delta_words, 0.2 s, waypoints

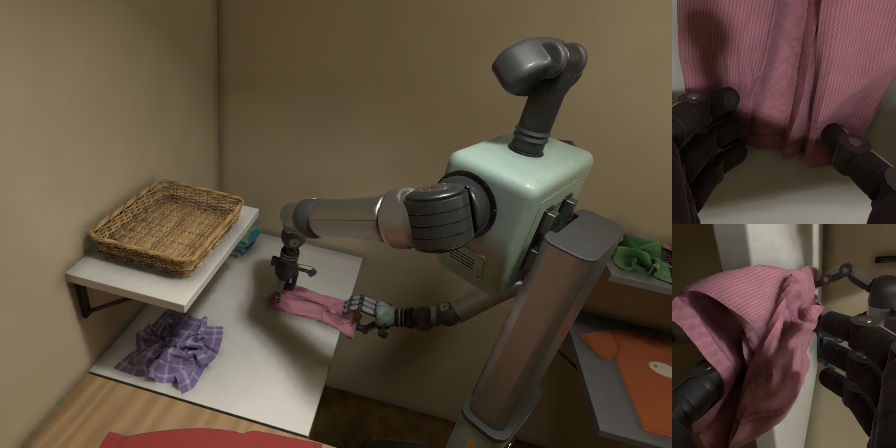R 177 1014 1064, -95 25 19, -25 -97 5, 59, tips 0 -42 145, 23 34 147, 0 34 147, -23 33 146. L -50 1011 1142, -9 100 2, -24 0 -97, 56, tips 0 36 145, 23 -39 146, 0 -38 147, -23 -35 147. Base. Camera 1833, 7 53 84, 99 -13 0

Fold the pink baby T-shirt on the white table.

R up 1 close 9t500505500i500495500m500495500r500495500 L down 2 near 2 tipaway 0 close 1t500500500i500502500m500501500r500500500 B500500500
